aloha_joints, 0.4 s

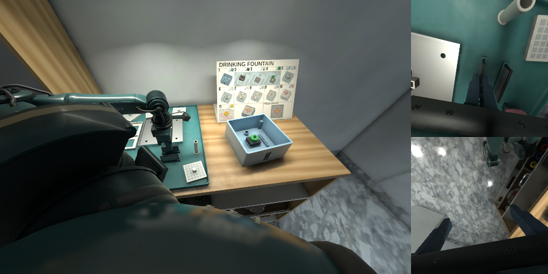R joints -4 118 34 124 -50 96 -134, 295 -294 320, 0 0 -100, 0 100 0, 110. L joints 100 107 -115 131 -103 81 -12, 256 419 46, 0 0 -100, -62 -78 0, 4. Torso joints 353. Base. Head 43 46. Camera 88 56 483, 51 48 -71, 69 -73 0
[1.750, 1.859, -2.008, 2.289, -1.790, 1.407, -0.215, 0.03, -0.065, 2.065, 0.602, 2.161, -0.871, 1.675, -2.341, 1.00, 0.353, 0.000, 0.000, 0.000, 0.757, 0.795]

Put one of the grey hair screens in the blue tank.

[1.759, 1.868, -1.969, 2.300, -1.763, 1.447, -0.220, 0.00, -0.065, 2.064, 0.602, 2.161, -0.872, 1.676, -2.341, 1.00, 0.353, 0.000, 0.000, 0.000, 0.757, 0.795]
